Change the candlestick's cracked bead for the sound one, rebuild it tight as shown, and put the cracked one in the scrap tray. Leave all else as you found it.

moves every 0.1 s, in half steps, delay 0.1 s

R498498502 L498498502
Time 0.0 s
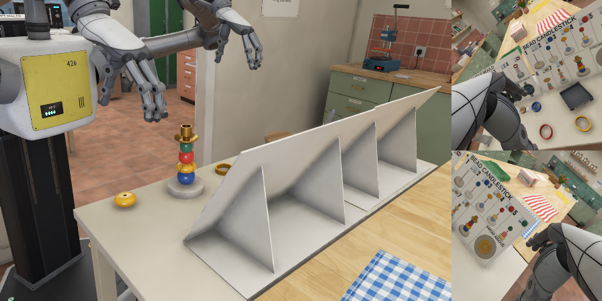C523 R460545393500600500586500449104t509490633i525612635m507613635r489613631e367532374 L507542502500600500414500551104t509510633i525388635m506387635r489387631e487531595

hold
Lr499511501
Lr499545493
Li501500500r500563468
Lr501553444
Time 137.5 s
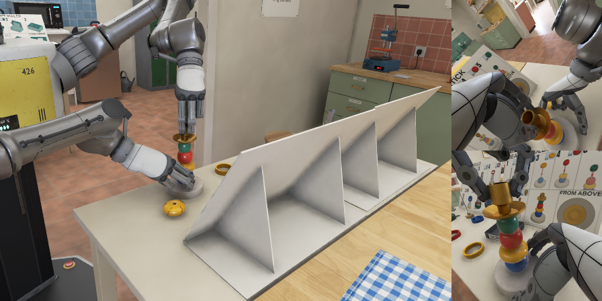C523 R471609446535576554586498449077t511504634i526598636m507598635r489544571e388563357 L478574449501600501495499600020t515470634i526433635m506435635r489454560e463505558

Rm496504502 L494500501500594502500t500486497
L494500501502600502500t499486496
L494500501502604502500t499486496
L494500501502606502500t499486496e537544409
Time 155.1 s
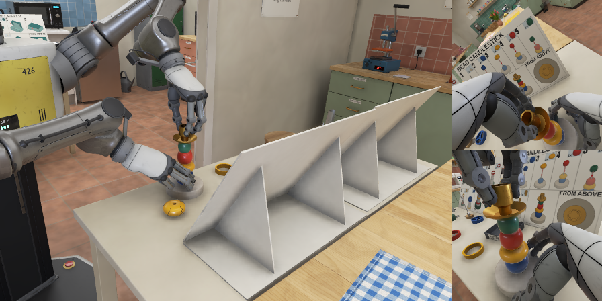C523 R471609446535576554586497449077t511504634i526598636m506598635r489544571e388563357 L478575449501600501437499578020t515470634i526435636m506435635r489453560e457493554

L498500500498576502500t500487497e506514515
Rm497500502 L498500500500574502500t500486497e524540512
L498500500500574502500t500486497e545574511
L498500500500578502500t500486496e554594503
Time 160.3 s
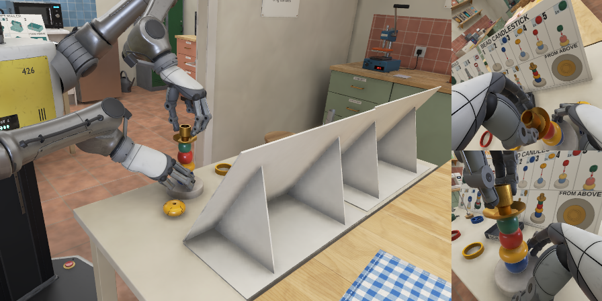C523 R471609446535576554586497449077t511504634i526598636m507598635r489544571e388563357 L478575450500600499403500525034t514475634i526424635m506424635r489456571e454485538

L498500500502396500500
L498500500504396501500
L496500499504396501500e473500392
L496500499504402501500
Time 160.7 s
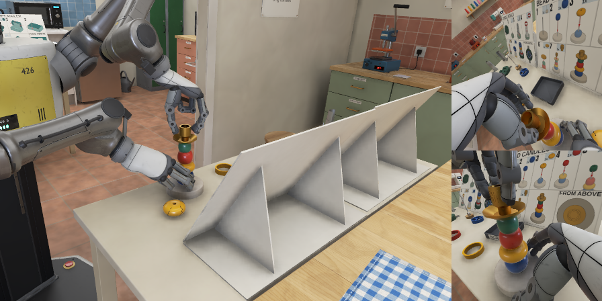C523 R471609446535576554586497449077t511504634i526598636m507598635r489544571e388563357 L478575450500600499418499442034t514475634i526424635m506424635r489456571e447479510

R498512502 L496498499502436500500
L496500501502474500500
Rm495500501
hold
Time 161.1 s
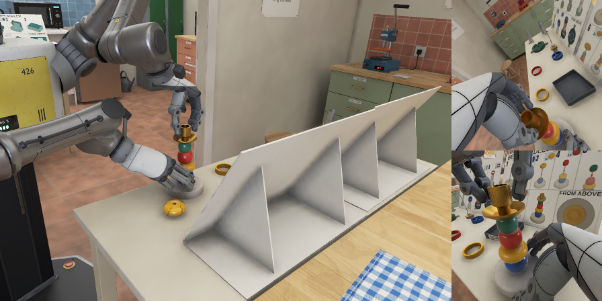C523 R471609446535576554586497449077t511504634i526598636m507597635r489544571e388563357 L477575450501600500446500416034t514475634i526424635m506424635r489456571e445480503

Lt500498500i500501500
L500500502500502502500t501495500i500504500m500504500
L501500504t501495500i500504500
L501500506500502500500t501495500i500505500m501504500
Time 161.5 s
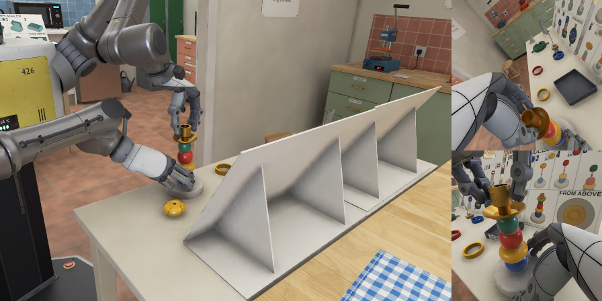C523 R471609446535576555586497449077t511504634i526598636m507598635r489544571e388563357 L477575450500600500446500416029t515472634i526427635m506426635r489456571e445480503

L499500504500504500500t500500499i500505500m501504500
Lt500500499i500505500m500504500
L500500502500502500500i500505500m500505500
L500500502500502500500i500505500m500505500
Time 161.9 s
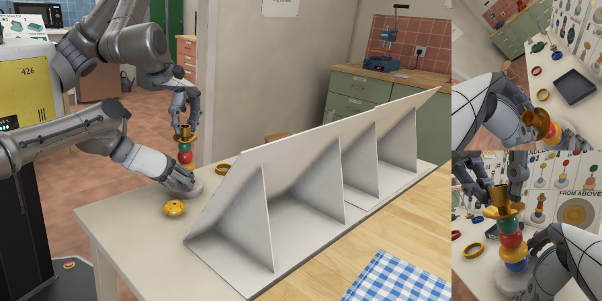C523 R471609446535576555586497449077t511504634i526598636m507598635r489544571e388563357 L477575450500600500444500417025t515472634i526432635m507431635r489456571e445480504

L500498500500504500500t500500501i500499500m500504500
Lm500505500
L500500500500502500500t500495499i499504499m500501499
L500500500500506500500t501488497i499509498m499505497r500500497
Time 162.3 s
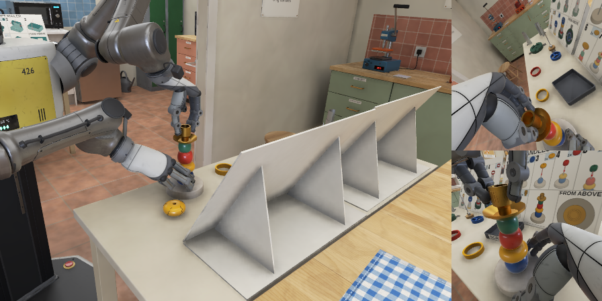C523 R471609446535576554586497449077t511504634i526598636m507598635r489544571e388563357 L477575450500600500442500418023t515473635i526432636m507435636r489456571e445480504

L500500500500514500500t501489497i499508498
L500500500500538500500t501488497m500505498r500500497
L500498500500564500500t501486496i498509497m500505498r500500497
L500498500500576500500t501484496i498510497m500506498r500500497e514496561
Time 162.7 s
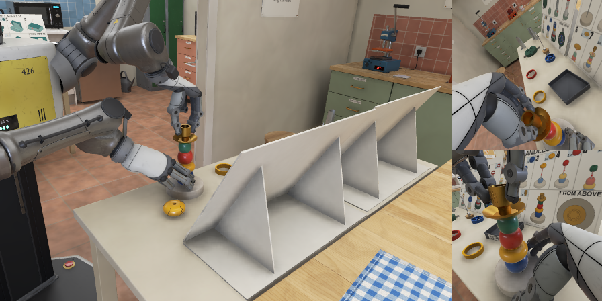C523 R471609446535576554586497449077t511504634i526598636m507598635r489544571e388563357 L478575450500600501427500432020t515471634i526434636m507436635r489456568e447479510

L500500500498578500500t501482495i498511496m500507497r500500497
L498500500498578502500t501480494i498512496m500508497r500499497
L498498500498578502500t501479493i498513495m500509496r500499497e525518583
R498514502m496499501 L498498498498572502500t501480494r500499497
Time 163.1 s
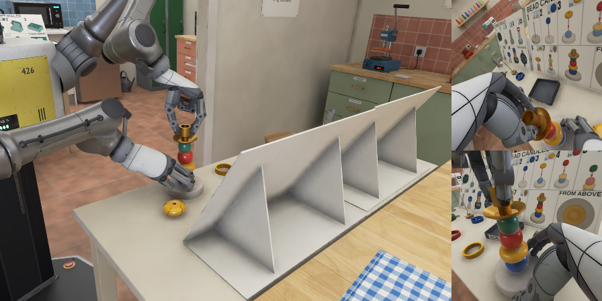C523 R471609446535576554586497449077t511504634i526598636m507598635r489544571e388563357 L478575450500600501401500484019t515470634i526434636m507436635r489456564e451481526

L496498497498564500500t501480494
L496498499498558500500t501480494m499509496r500499498
Rm496500501 L498498500498558502500t501480494e514526561
L498498498500558502500t501480494r500498499
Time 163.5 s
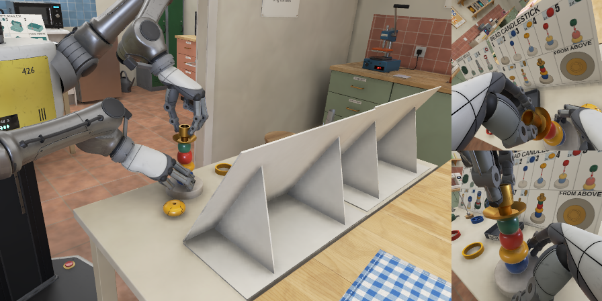C523 R471609446535576554586497449077t511504634i526598636m507597635r489544571e388563357 L478575450501600501405500531019t515470634i526434635m507436635r489455561e454486540

L496498497500558502500t501480494
L496498499498558502500t501480494i497514496
L496498499498558502500t501480494
L496498499498558502500t500480494
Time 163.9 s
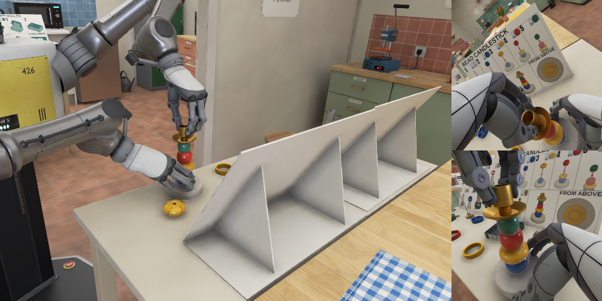C523 R471609446535576554586497449077t511504634i526598636m507597635r489544571e388563357 L478575450501600501427500568019t515470634i526433636m506436635r489453560e456491551

Rm496501502 L496498499500556502500t500480494i498515495e509526530
L496500499500556502500t500480494
Rm496502502 L496500499500556502500t500481494
L496498499500536502500t500480494
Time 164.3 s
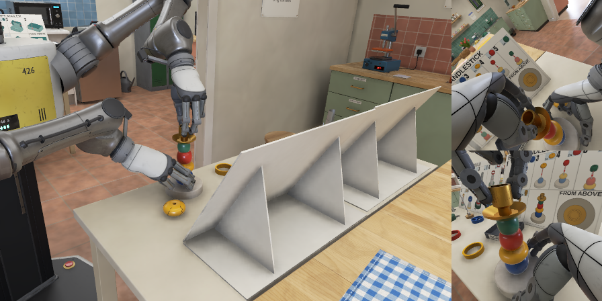C523 R471609446535576554586497449077t511504634i526598636m507597635r489544571e388563357 L478575449501600500461500592019t515470634i527434636m506436635r489453560e457495556

L496498499500514502500t500480494
Lt500480494m500508497
Rm496503502 Lt500480494
Lt500484496i497512496m500506498
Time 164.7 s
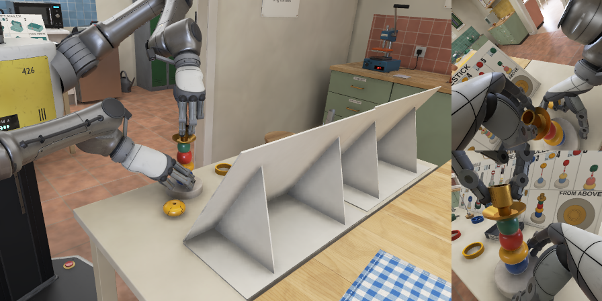C523 R471609446535576554586497449077t511504634i526598636m507597635r489544571e388563357 L478575449500600500473501596020t515470634i526433636m506436635r489453560e457495557

Lt500494499i499505499m500502499
L496500499t500501500i501500500m500500499
R498512500 L498498500i501499500
Rm496503502 L498492498m500499500
R498502500 L496478497t500501500i499499500
R496492497 L497464493500496500500t500502500i499498500m500498500
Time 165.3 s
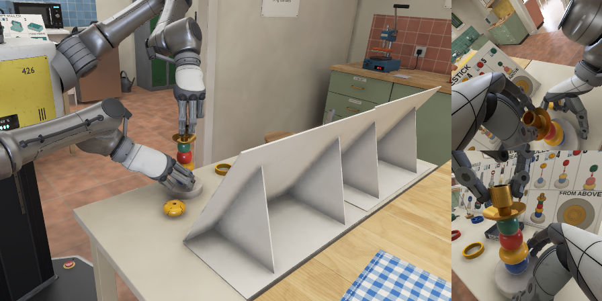C523 R471608446535576554586498449077t511504634i526598636m506597636r489544571e388562357 L477573449500600500472500596024t515472634i527432636m506434635r489453560e457494557

R488484488501500506500m496504501 L496454475500484500500t499506499i499493499m500492499r500501503e486470471
R478478474499500506500m498503500 L492452450502474500500t499508500i500489499m500487500r500501505
R463464455497500504500m501500499 L485474429502470500500t498510500i500488499m500487500r500501506
R451454443493500505500m504498499 L485508418500466500500t498510500i500489500m500488500r500501506
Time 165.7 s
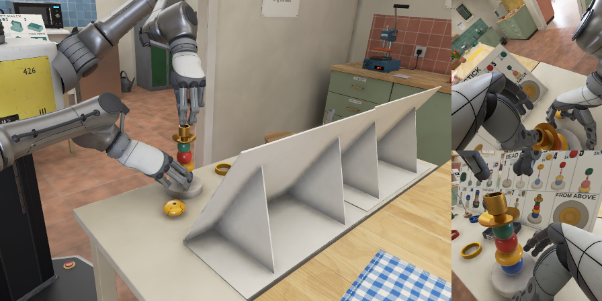C523 R467604441532578553586500448079t511504634i526598636m503600637r489544571e384557353 L477565440499600500457499590043t513480634i526421635m506422635r489454565e454487547

R445448438491500507500m503497499 L488542425500466498500t498510500i499490500m500489500r500502505
R446444436491498507500m502498499 L492564440500466498500t498510500i499490500m500489500r500502504
R446444436491498507500 L493578456498466500500t498510500i500489500m500489500
R444444436491500507500 L495586469498466500500t499508500i500492500m500492500e532544426
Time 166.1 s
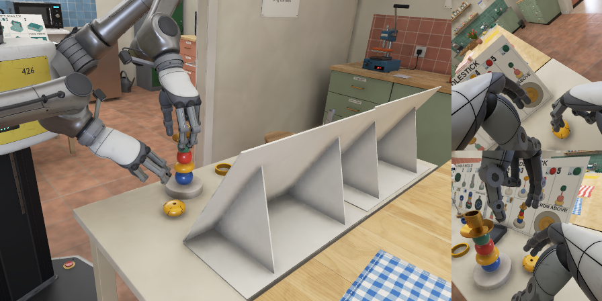C523 R456593427529583548586500449077t511504634i526598636m507597636r489544571e370545344 L475577426499600501436499577069t511493634i525408635m506408635r489456571e458489528

R444446434491500507500 L495592481498466500500t499504500i500495500r500500501e531548432
R442448434491498507500 L496592489498468498500t500500499e531554436
R440454431491498507500 L497588495498470498500t500498500e530556442
R439460429491500507500 L496580497498472500500
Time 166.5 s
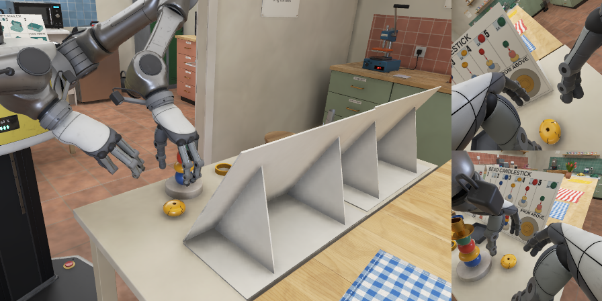C523 R445583414526586543586500449077t511504634i526598636m507597635r489544571e356537339 L474594423500600501421500561077t511496634i525403635m507403635r489456571e463497518

R440468431491500507500 L498564502500480500500
R444480436491498507500 L498544502
R455490450493498505500 L499522504500498500500
R471496467495500503500
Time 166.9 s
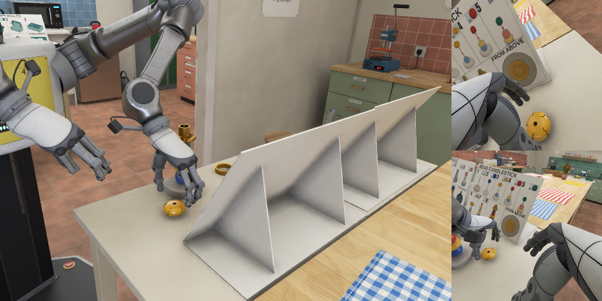C523 R432578398522590538586500449077t511504634i526598636m507597635r489544571e332531335 L474606422500600501414499551076t511495634i525403635m507403635r489456571e468507510

R486498484
L500498502
hold
R499498504
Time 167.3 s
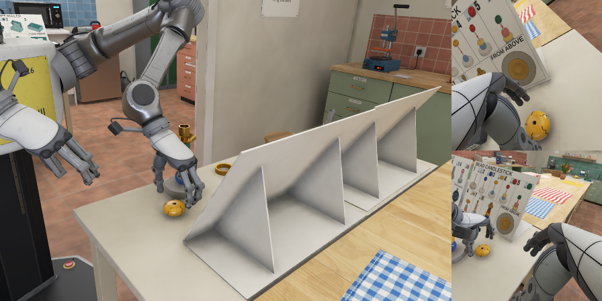C523 R430578395522590537586500449077t511504634i526598636m507597635r489544571e329531335 L474607422500600501414499551076t511495634i525403635m507403635r489456571e468507510

hold
hold
L499498504
L499498506
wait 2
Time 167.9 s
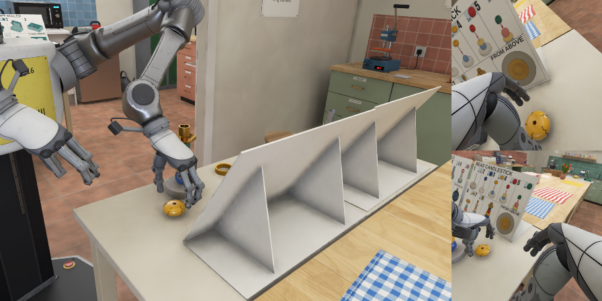C523 R430578396522590537586500449077t511504634i526598636m507597635r489544571e329531335 L474606423500600500414499551076t511495634i525403635m507403635r489456571e468507510

hold
L500510502t500498500i500503500m500503500
L500522502t501496500i500505500m500505500
L499530504i500505500m500505500e508522489
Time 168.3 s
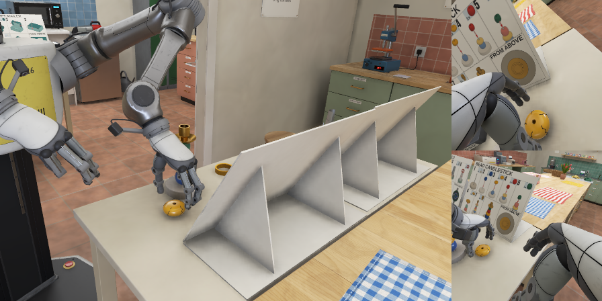C523 R430578396522590537586500449077t511504634i526598636m507597635r489544571e329531335 L474609423500600501414499551072t511494634i525406635m506406635r489456571e469508509

L499530504t501496500i500505500m500505500e508522489
L500522502498498500500t501496500i500505500m500505500e508520491
L500512502t501496500i500505500m500505500
Lt501496500i500505500m500505500
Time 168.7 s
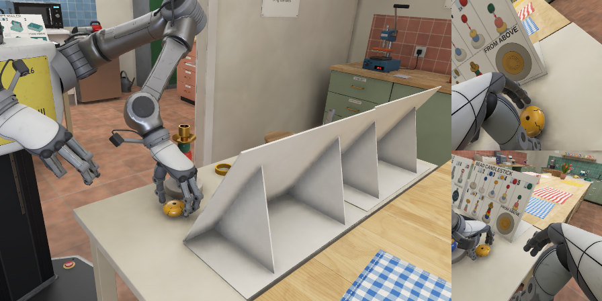C523 R430578396522590537586500449077t511504634i526598636m507597635r489544571e329531335 L474614423500600500414500551061t512489634i525412635m506412635r489456571e470512508

L497500504t501496500i500505500m500505500
Lt501496500i500505500m500505500
Lt501496500i500505500m500505500
Lt501496500i500505500m500505500
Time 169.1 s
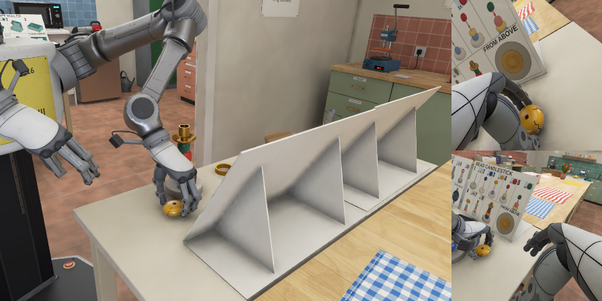C523 R430578396522590537586500449077t511504634i526598636m507597635r489544571e329531335 L474614423500600500414500551051t513484634i525417635m506417635r489456571e470512508

Lt501496500i500505500m500505500
Lt500498500i500501500m501500500
Lt500493499i500502499m500501499r500500498
Lt501488499i499504499m500503499r500500497
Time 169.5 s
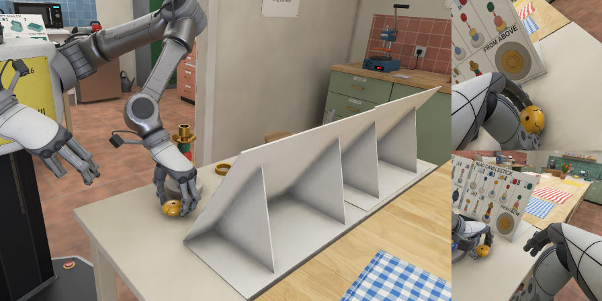C523 R430578396522590537586500449077t511504634i526598636m507597635r489544571e329531335 L474614423500600500414500551048t513484634i526420636m507420635r489456571e470512508

Lt501488499m500505499r500500497
L500496502t501488499i499507500m500506499r500500497
L500492502t501488498i500507499m500507498r500500497
L500480502t501489499r500500497
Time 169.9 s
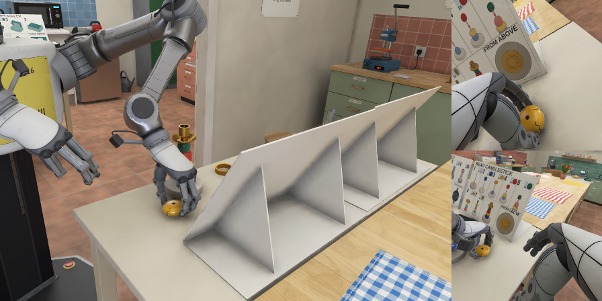C523 R430578396522590537586500449077t511504634i526598636m507597635r489544571e329531335 L474614423500600500414500551046t513482634i525420636m507420635r489456567e470512508

L499464504500504500500t501488498r500500497
L499440504500512500500t501488498m500505499r500499497
L501416504500520500500t501488498r500499497e478446537
L507400509500528500500t501488498r500499497e472436550
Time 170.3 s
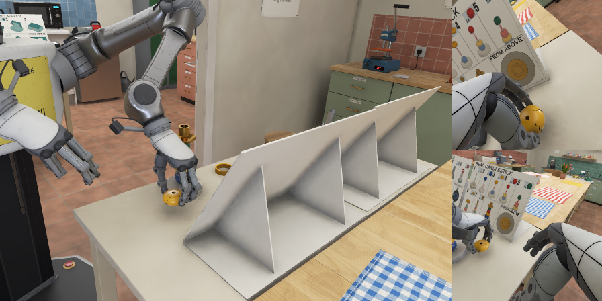C523 R430578396522590537586500449077t511504634i526598636m507597635r489544571e329531335 L475602423500600500418500558045t513482634i526420635m507421635r489455563e467504514

L514394514500532500500t501488498r500499498e468436560
L527394523500532500500t501488498e469444566
L541404533500532500500t501488499r500498499e469454568
L559422548500532500500t501488499e478474571
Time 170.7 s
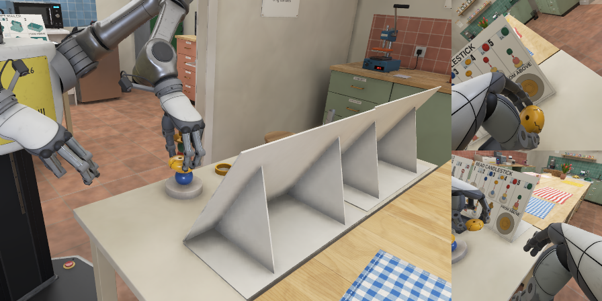C523 R430578396522590537586500449077t511504634i526598636m507597635r489544571e329531335 L479583426500600500432500573045t513482634i526420635m507421635r489454561e462494524

L572444558500532500500t501488499e500506577
L582474566500532500500t501488498
L586498571500534500500
L584518568500532500500
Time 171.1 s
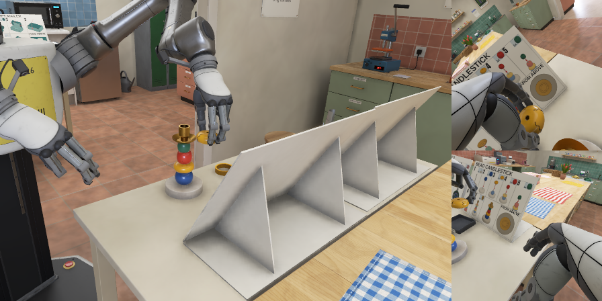C523 R430578396522590537586500449077t511504634i526598636m507597635r489544571e329531335 L495573439500600500452500588045t513482634i526420635m507421635r489453560e460493541

L578534566500532498500
L573550561502532498500
L568562556502532498500
L553574545500532500500
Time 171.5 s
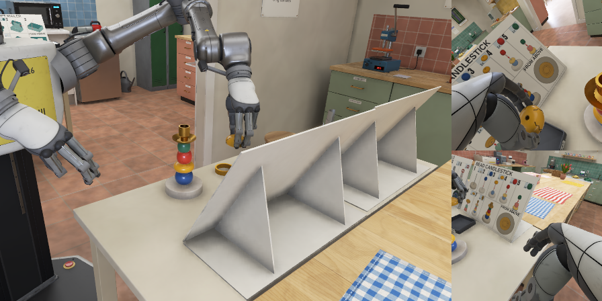C523 R430578396522590537586500449077t511504634i526598636m507597635r489544571e329531335 L512582452500600500474500597045t513482634i526420635m507421635r489453560e466506551

L539580533500530500500e531572497
L519566517500520498500e522550489
L505544505e514530488
L498520502500502498500e508514491
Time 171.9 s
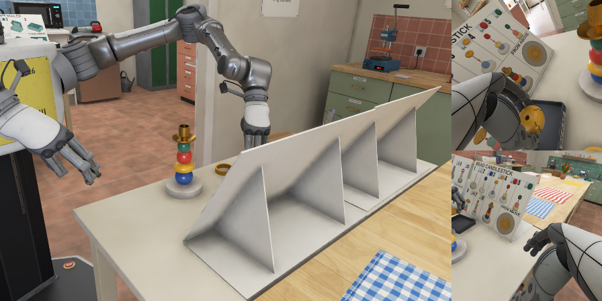C523 R430578396522591537586500449077t511504634i526598636m507597635r489544571e329531335 L519598458500600500491500600045t513482634i526420635m507421635r489453560e472520552

Le505508493
hold
hold
hold
hold
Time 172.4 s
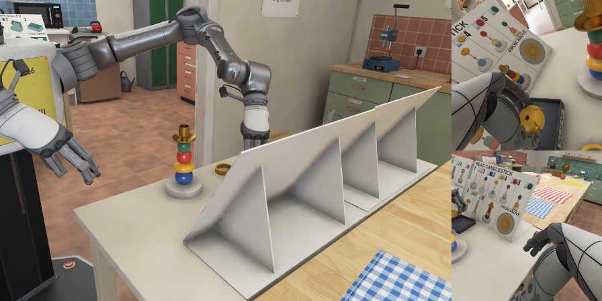C523 R430578396522590537586500449077t511504634i526598636m507597635r489544571e329531335 L519600458500600500492500600045t513482634i526420635m507421635r489453560e473521552

L496496499500502500500
hold
L498498500
L498498500
hold
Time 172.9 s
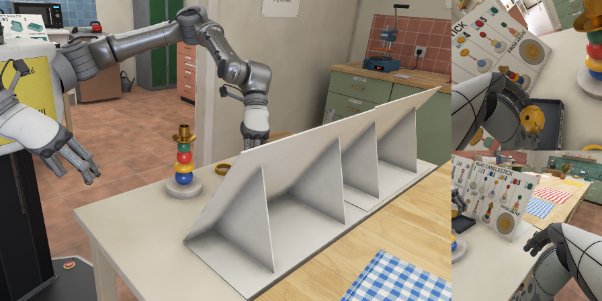C523 R430578396522590537586500449077t511504634i526598636m507597635r489544571e329531335 L519599458500600500493500600045t513482634i526420635m507421635r489453560e473522552

hold
L496514499
L496532497
L498544498e511520484
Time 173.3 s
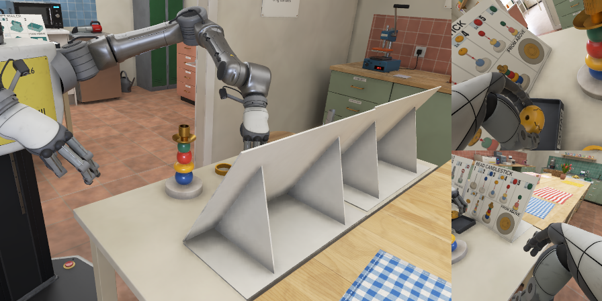C523 R430578396522590537586500449077t511504634i526598636m507597635r489544571e329531335 L519603457500600500493500600045t513482634i526420635m507421635r489453560e473523551

L500542498e509518485
L498534500e508516487
L496524501
L496516501
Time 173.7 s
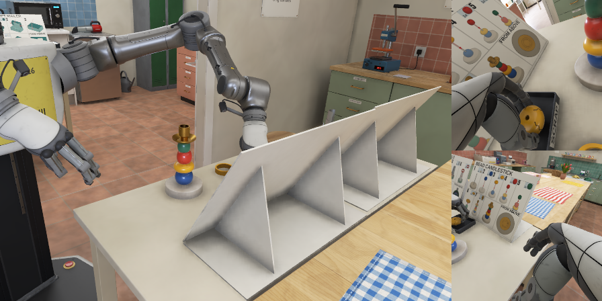C523 R430578396522590537586500449077t511504634i526598636m507597635r489544571e329531335 L519611457500600500493500600045t513482634i526420635m507421635r489453560e475526549

L498512502
L498506502
hold
hold
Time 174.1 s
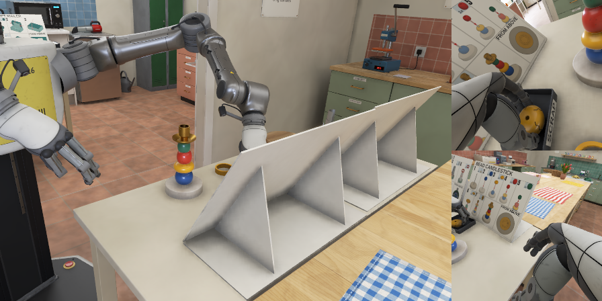C523 R430578396522590537586500449077t511504634i526598636m507597635r489544571e329531335 L519613457500600500493500600045t513482634i526420635m507421635r489453560e475527549

Lt501491499i499505499m500504499
L498496500t500497500i500502500m500501500
L498494500t500501500i500499500m500499500
L498490502
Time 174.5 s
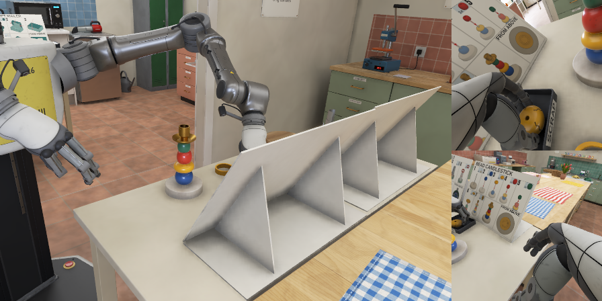C523 R430578396522590537586500449077t511504634i526598636m507597635r489544571e329531335 L519613457500600500493500600046t513483634i526420636m507420635r489453560e475527549

L498480502t500501500i500499500m500499500
L496468501i500499500m500499500
L493452503t500503500i500495500m500495500r500501503
L491436505t499505500i500492500m500492500r500503507e489472506
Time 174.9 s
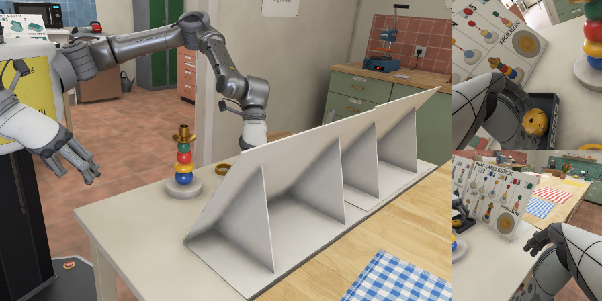C523 R430578396522590537586500449077t511504634i526598636m507597635r489544571e329531335 L519606457500600500493500600050t513484634i526418635m507418635r489453561e474524551

L489422506t499505500i499492500m500492500r500503507e486468510
L487412508r500502506e484466514
L484412510r500501504e484468514
L482422509r500500503e484472514
